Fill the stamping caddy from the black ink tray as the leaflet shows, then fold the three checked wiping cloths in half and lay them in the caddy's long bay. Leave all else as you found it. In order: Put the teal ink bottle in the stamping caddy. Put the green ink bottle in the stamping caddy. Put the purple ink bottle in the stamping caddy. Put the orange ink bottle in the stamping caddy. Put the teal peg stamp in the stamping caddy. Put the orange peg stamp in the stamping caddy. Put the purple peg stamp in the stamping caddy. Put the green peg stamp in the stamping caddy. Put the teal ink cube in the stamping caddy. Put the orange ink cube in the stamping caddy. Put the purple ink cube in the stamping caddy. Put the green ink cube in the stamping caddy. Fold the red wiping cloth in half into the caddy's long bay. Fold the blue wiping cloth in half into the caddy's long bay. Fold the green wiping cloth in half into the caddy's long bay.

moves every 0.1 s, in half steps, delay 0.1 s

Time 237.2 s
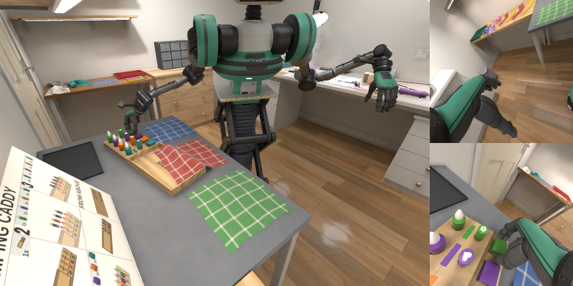C532 R393616477488598486424500565029t515524624i523568625m506568625r490543556l478542551e472559534 L673577455500600500518500598096t515512623i521394624m504394625r487393622l472396602e631569530

hold
hold
hold
Rt501508499i500496499m500496499
Rt500499500i500499500m500499500
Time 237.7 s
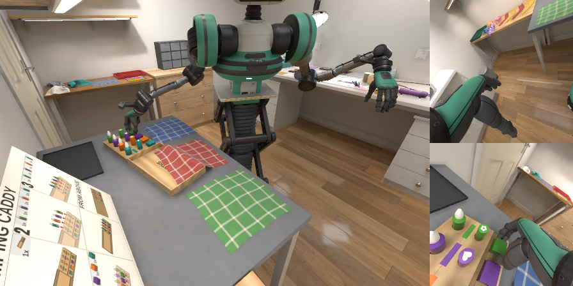C532 R393617477488598486424500565029t515524624i523568625m506568625r490543556l478542551e472559534 L673577455500600500518500598096t515512623i521394624m504394625r487393622l472396602e631569530

Ri500501500m500501500
Rt500499500i500502500m500502500
Rt500499500i500503500m500503500
hold
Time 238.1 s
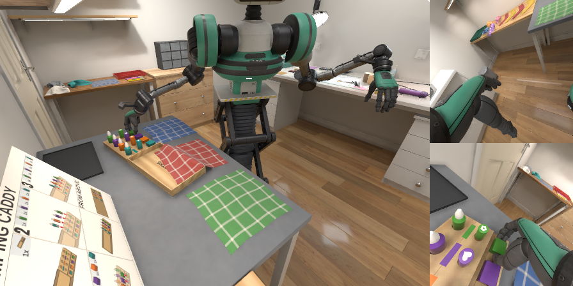C532 R393617477488598486424500565033t514521624i524569625m506570625r490543556l478542551e472559534 L673577455500600500518500598096t515512623i521394624m504394625r487393622l472396602e631569530

hold
Ri500502500m500502500r500499502l500500502
Ri500502500r500498506l500499503
Rr500499505l500499504
Rr500499503l501498506
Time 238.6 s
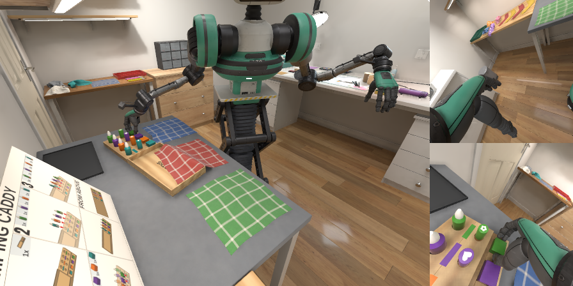C532 R393617477488598486424500565037t514521624i524572625m506573625r490542558l478542553e472559534 L673577455500600500518500598096t515512623i521394624m504394625r487393622l472396602e631569530

Rr500498504
hold
R500496500r500499503
R500488500r500500502l500500501
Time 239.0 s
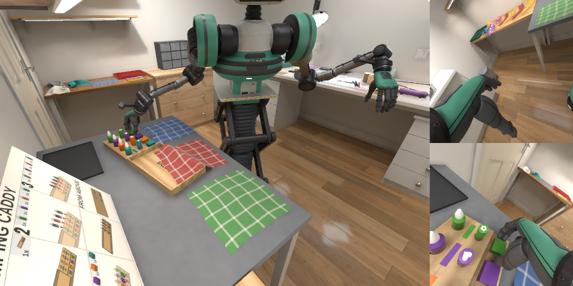C532 R393617477488598486424500565037t514521624i524573625m506573625r490539563l479540558e472559534 L673577455500600500518500598096t515512623i521394624m504394625r487393622l472396602e631569530

R500480500
R500474500r500501501
R500466500r500501501
R500456500e492486508
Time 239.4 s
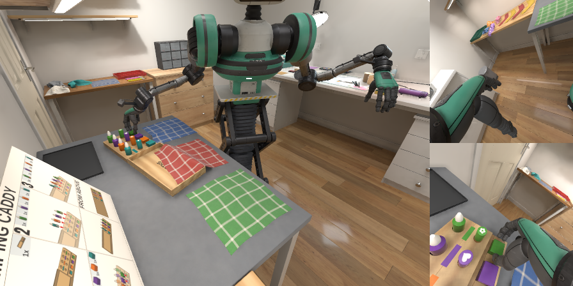C532 R393612477488598486424500565037t514521624i524573625m506573625r490540565l479540559e472558534 L673577455500600500518500598096t515512623i521394624m504394625r487393622l472396602e631569530

R500452500502496500500e489480513
R500456504506488496500
R502464506508480494500
R502470508510476493500e507486510
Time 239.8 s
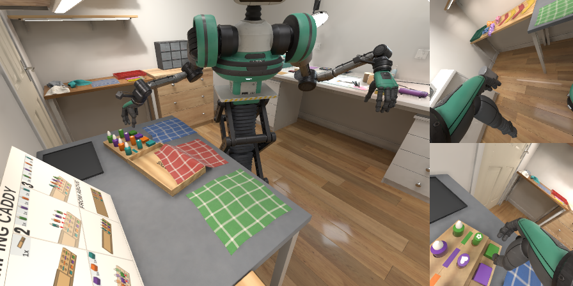C532 R393604478489599488422499562037t514520624i524573625m506573625r490540566l479540559e471554537 L673577455500600500518500598096t515512623i521394624m504394625r487393622l472396602e631569530

R503476510512476491500e510494507
R502478508512476491500
R502478508512476493500e501482510
R502480506510478493500e502488508
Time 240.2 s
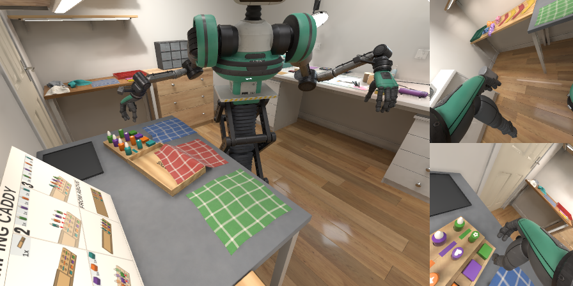C532 R394598480497600495411499546037t514520624i524573625m506573625r490540566l479540559e471550539 L673577455500600500518500598096t515512623i521394624m504394625r487393622l472396602e631569530

R500484506508484496500
R500490504506490498500
R500494502502494498500
hold
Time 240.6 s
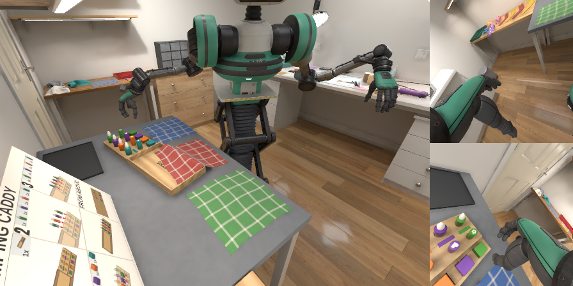C532 R395595481500600500407500537037t514520624i524573625m506573625r490540566l479540559e471548540 L673577455500600500518500598096t515512623i521394624m504394625r487393622l472396602e631569530

hold
hold
B500500498
B499502491
B498504482
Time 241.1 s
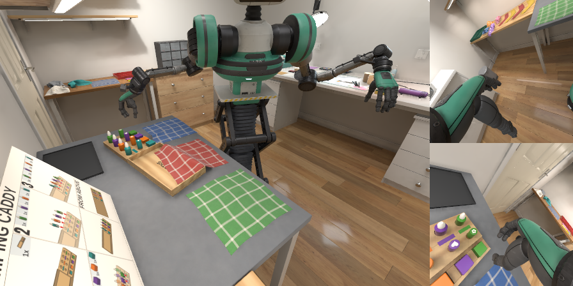C532 R395595481500600500407500536037t514520624i524573625m506573625r490540566l479540559e471548541 L673577454500600500519500598096t515512623i521394624m504394625r487393622l472396602e631569530

B497506472
B496507462
B495509452
B494511444
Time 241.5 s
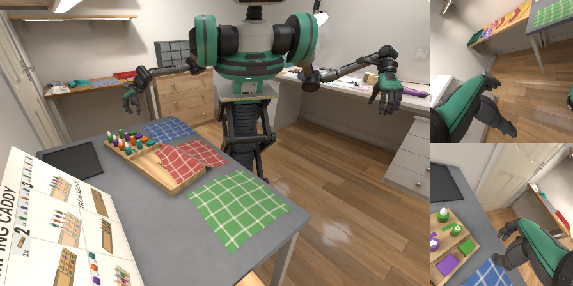C532 R397595497500600500410500544037t514520624i524573625m506573625r490540566l479540559e480548550 L671577444500600500528500596096t515512623i521394624m504394625r487393622l472396602e637569521

B493513437
B493514430
B493515424
B492516420
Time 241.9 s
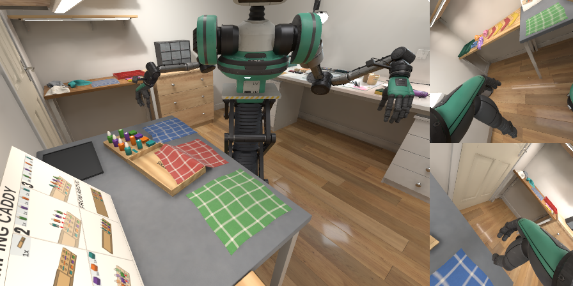C532 R405595527500600500420500560037t514520624i524573625m506573625r490540566l479540559e498548564 L665577424500600500545500589096t515512623i521394624m504394625r487393622l472396602e646569505

B491517418
B491517416
B492517415
B492517415
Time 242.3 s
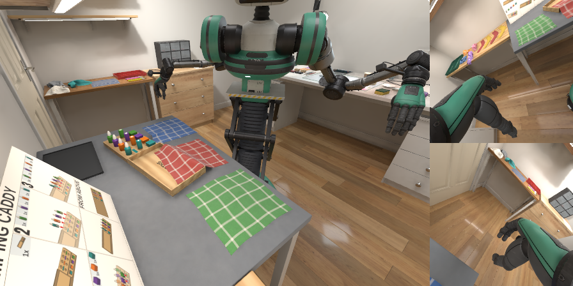C532 R423595563500600499437500577037t514520624i524573625m506573625r490540566l479540559e522548577 L651577401500600500565500576096t515512623i521394624m504394625r487393622l472396602e653569484

B492517417
B492516421
B492515425
B493514431
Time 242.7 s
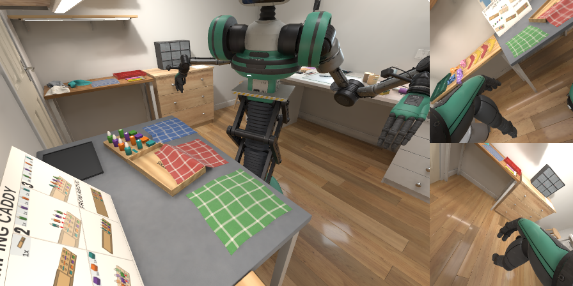C532 R445595589500600499454500589037t514520624i524573625m506573625r490540566l479540559e542548582 L635577383500600500579500561096t515512623i521394624m504394625r487393622l472396602e654569467

B494513437
B494511445
B495509454
B496507463
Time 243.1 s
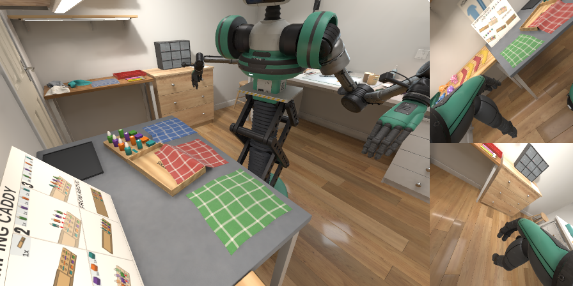C532 R470595608500600500471500596037t514520624i524573625m506573625r490540566l479540559e563548583 L618577371500600500589500545096t515512623i521394624m504394625r487393622l472396602e652569450

B497506472
B498503482
hold
hold
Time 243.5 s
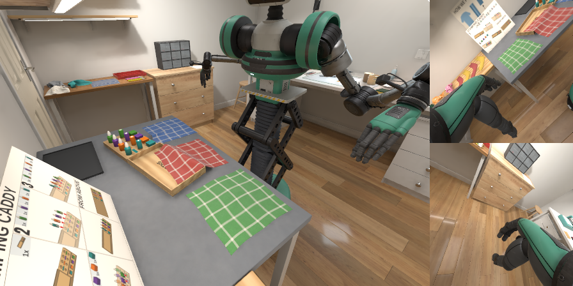C532 R482595615500600500480500598037t514520624i524573625m506573625r490540566l479540559e573548583 L610577366500600500593500537096t515512623i521394624m504394625r487393622l472396602e650569442

hold
hold
hold
hold
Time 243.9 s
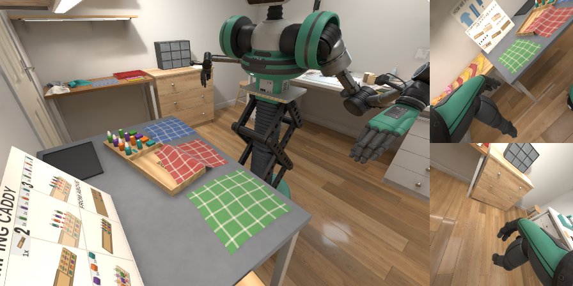C532 R482595616500600500480500598037t514520624i524573625m506573625r490540566l479540559e573548583 L609577366500600500593500537096t515512623i521394624m504394625r487393622l472396602e650569442

Lr500502500
Li501500500m501500500r500520501l501508504
Li502500500m502500500r501552487l503537506
Lr502563458l507561486
